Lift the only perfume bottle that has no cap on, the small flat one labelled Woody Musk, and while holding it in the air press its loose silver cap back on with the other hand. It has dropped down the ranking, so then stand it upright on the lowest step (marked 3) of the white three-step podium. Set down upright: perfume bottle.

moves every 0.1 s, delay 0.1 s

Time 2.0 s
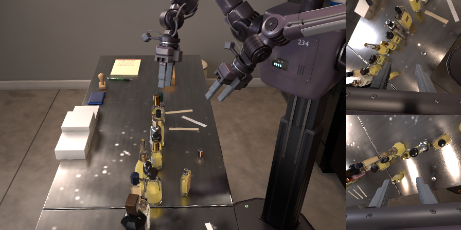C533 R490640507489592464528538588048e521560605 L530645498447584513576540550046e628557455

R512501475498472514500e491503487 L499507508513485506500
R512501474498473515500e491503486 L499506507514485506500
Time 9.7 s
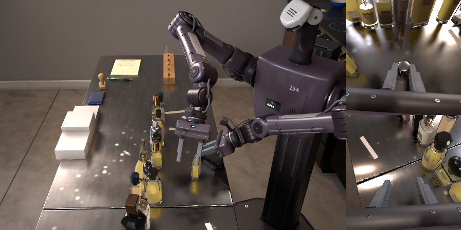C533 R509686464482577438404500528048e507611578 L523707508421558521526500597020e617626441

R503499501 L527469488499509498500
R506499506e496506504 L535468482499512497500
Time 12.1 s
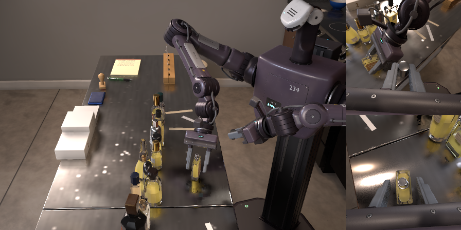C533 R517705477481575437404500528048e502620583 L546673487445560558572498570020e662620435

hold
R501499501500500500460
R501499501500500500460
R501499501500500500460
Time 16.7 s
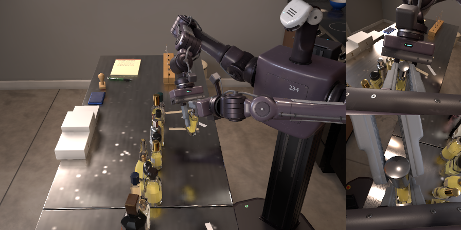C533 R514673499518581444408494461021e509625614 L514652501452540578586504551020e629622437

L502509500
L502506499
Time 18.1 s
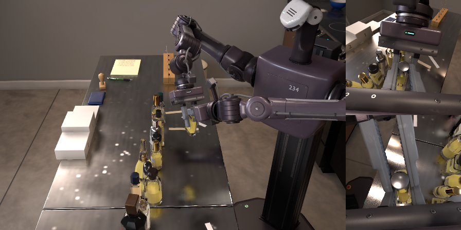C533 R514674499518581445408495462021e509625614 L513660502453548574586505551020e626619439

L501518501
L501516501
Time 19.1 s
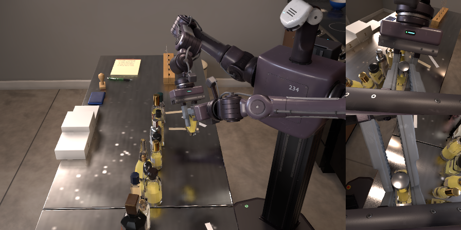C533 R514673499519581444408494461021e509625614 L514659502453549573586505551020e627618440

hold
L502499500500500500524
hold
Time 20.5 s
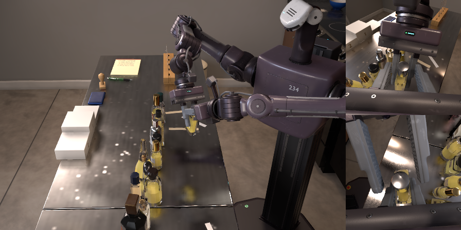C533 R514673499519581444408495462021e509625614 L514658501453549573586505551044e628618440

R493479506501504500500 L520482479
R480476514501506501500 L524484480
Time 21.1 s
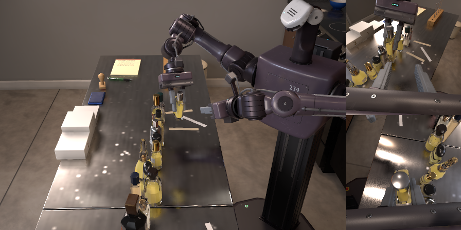C533 R497662509511582443403495475021e511628619 L528649489453549573586505552044e645617437

R453500530501511500500e504502507 L517496492
R453503531501511500500e507497508 L514497494
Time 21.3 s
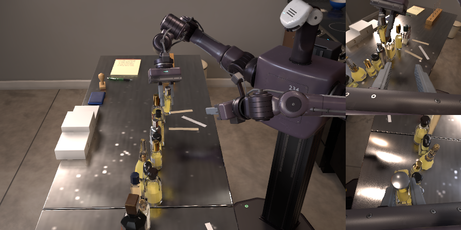C533 R487661516507582443402496482021e512629621 L531648486453549573586505552044e649617436

R453505531501511501500e508493507 L511498495
R453507531501512501500e508492505 L507498498
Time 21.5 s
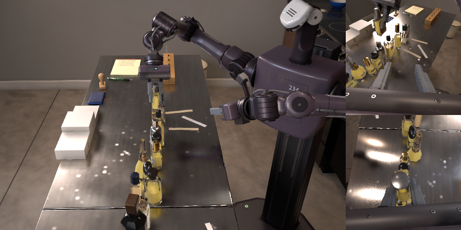C533 R479662521504582443401496488021e513629622 L534648485453549573586505551044e650617436

R453508531500512501500e505496503
R453509530499512501500
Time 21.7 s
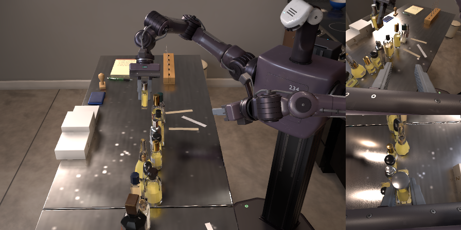C533 R468664527499582443400496497021e515627624 L535648485453549573586505551044e651617436

R453510530499512500500
R454511530499512500500
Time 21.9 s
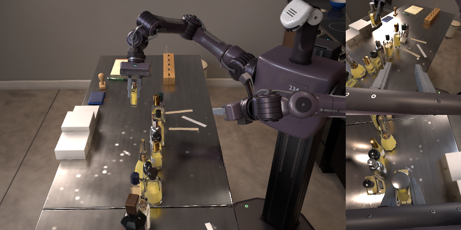C533 R458666534493582443400496505021e515628625 L535648485453549573586505551044e651617436

R455512530499512501500
R455513530499512501500
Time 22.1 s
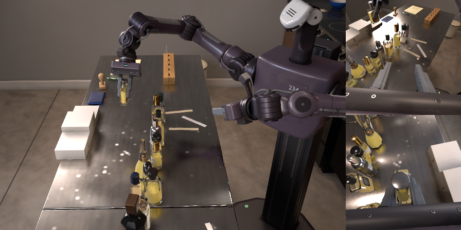C533 R447668540489581443401497514021e515629624 L535648485453549573586505551044e651617436

R455514530498512500500
R456515529498511500500
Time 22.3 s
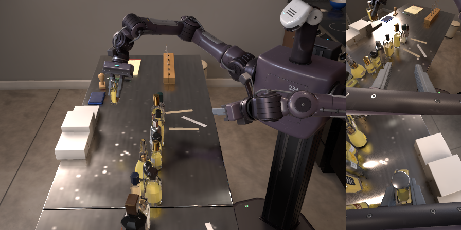C533 R437671547484581443403497523021e514629624 L535648485453549573586505551044e651618436

R456517529498511501500
R458518527498510501500
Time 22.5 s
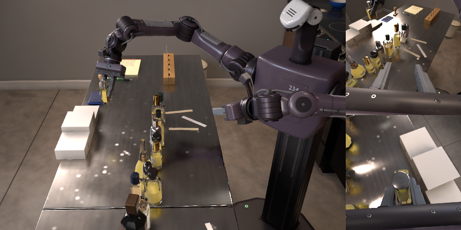C533 R427675553479580443405498531021e512629621 L535648485453549573586505551044e651618436

R461518526497509501500
R465518523497508501500
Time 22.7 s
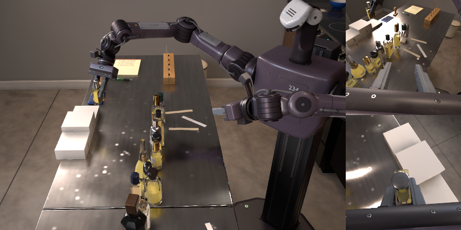C533 R415680561474578444408498540021e509629617 L535648485453549573586505551044e651617436

R470519520498508501500
R476520516498506501500
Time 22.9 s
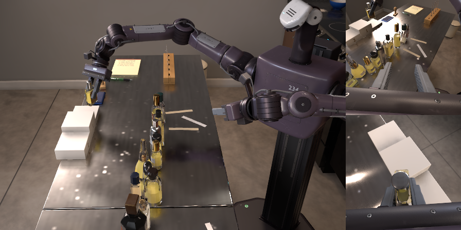C533 R409684565471577443410499544021e508630615 L535648485453549573586505551044e651618436

R482520512498505501500
R489520508499504500500
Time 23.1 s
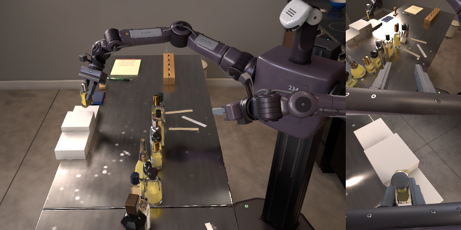C533 R402690569468576444413499549021e505633612 L535648485453549573586505551044e651618436

R495519505499503500500
R500515502
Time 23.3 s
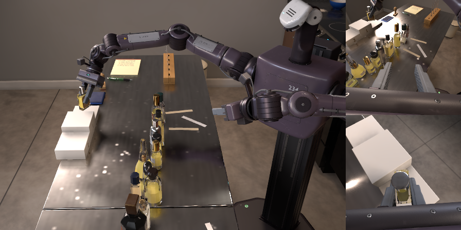C533 R399694570467576444414500551021e504636611 L535648485453549573586505551044e651618436

R502511500
R503505500
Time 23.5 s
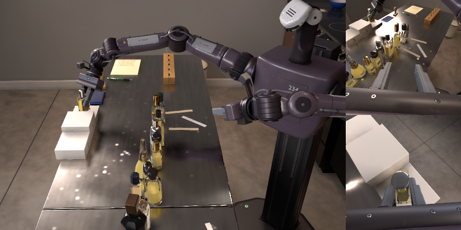C533 R399697571466576444415500552021e504636612 L535648485453549573586505551044e651618436

hold
hold
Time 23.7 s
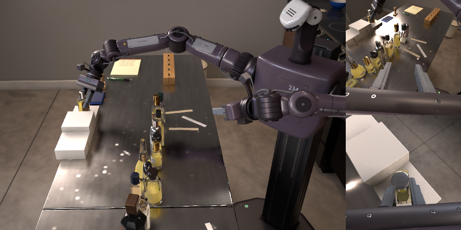C533 R399698571466575444415500552022e503637612 L535647485453549573586505551044e651618436

hold
hold
hold
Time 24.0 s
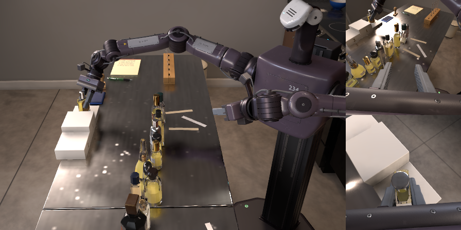C533 R399698571466575444415500552021e503637612 L535648485453549573586505551044e651618436

R502498500
hold
hold
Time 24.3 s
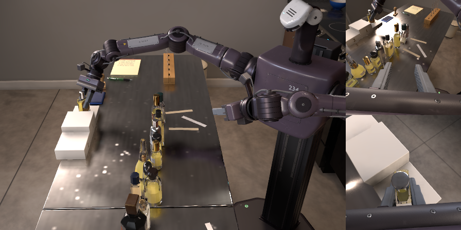C533 R399698571466576444415500552021e503637612 L535648485453549573586505551044e651618436

hold
R503499500500500501526
hold
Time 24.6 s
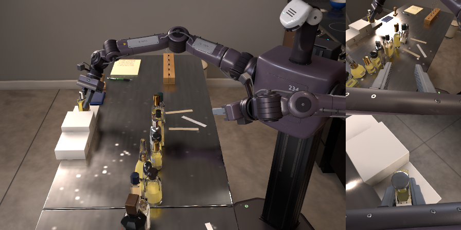C533 R399698571466576444415500552021e503637612 L535648485453549573586505551044e651618436

hold
hold
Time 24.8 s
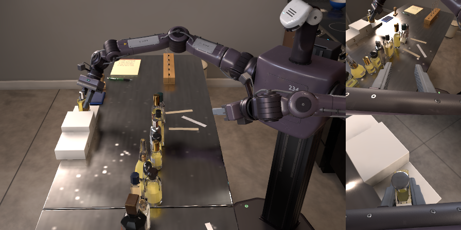C533 R399698571465575444415500552023e504637612 L535648485453549573586505551044e651618436

R502498500
hold
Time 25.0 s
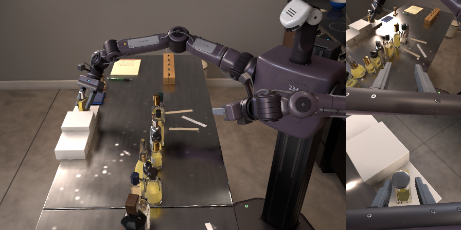C533 R399699571466575444415500552048e504637612 L535648485453549573586505551044e651618436

hold
hold
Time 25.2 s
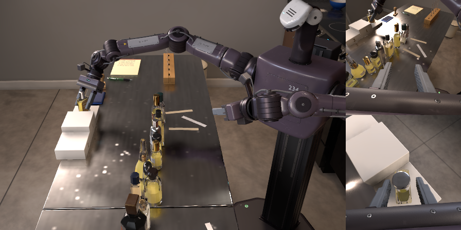C533 R399698571466575444415500552047e504637612 L535648485453549573586505551044e651618436

hold
hold
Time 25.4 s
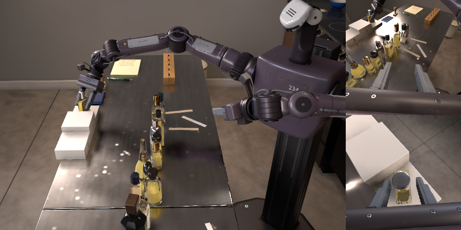C533 R399698571466575444415500552047e504637612 L535648485453549573586505551044e651618436

R504498500
hold
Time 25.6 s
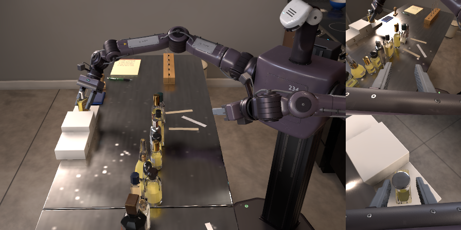C533 R399698571466575444415500552047e504637612 L535648485453549573586505551044e651618436

hold
hold
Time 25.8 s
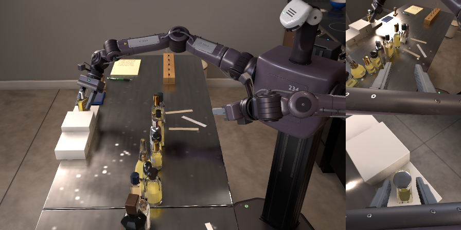C533 R399698571466575444415500552047e504637613 L535648485453549573586505551044e651618436

R504490503
R505480505
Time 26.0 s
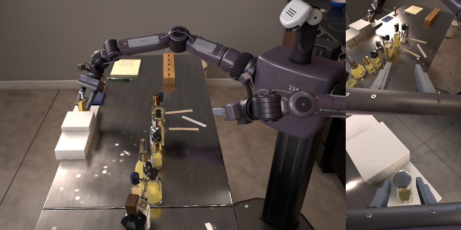C533 R399698571466575444415500552047e504637613 L535648485453549573586505551044e651618436

R507467507
R509458509
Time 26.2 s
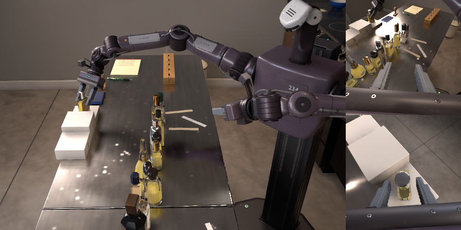C533 R400693572466575444415500552047e505636613 L535648485453549573586505551044e651618436

R509453510
R509453511
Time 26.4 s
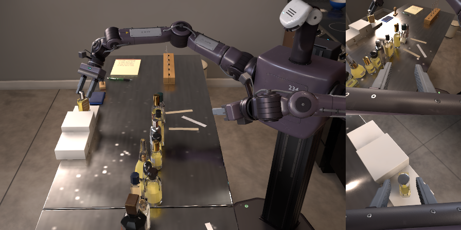C533 R401683574465575444415500552047e506632614 L535648485453549574586505551044e651618436

R508459510
R507466507
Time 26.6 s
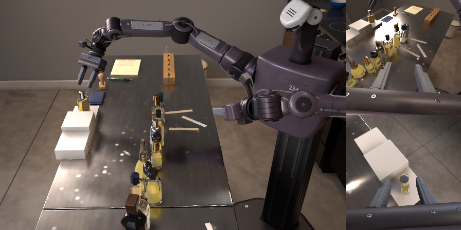C533 R403673577465575444415500552047e508627613 L535648485453549574586505551044e651618436

R506475505500500499500
R504482504 L502500500
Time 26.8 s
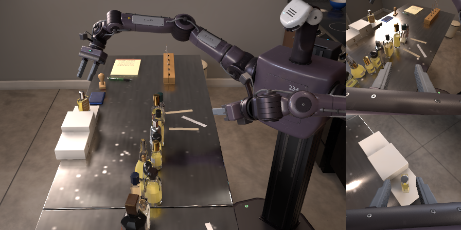C533 R404667578466575444415500552047e508624612 L535648485453549574586505551044e651618436

R503491502
R503497500
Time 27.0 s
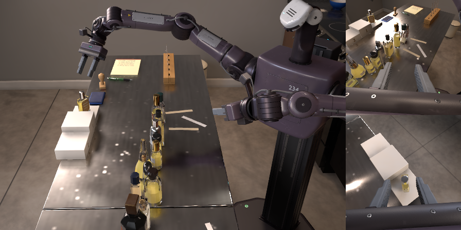C533 R404664579466575444415500552047e509622610 L535648485453549574586505551044e651618436

hold
hold
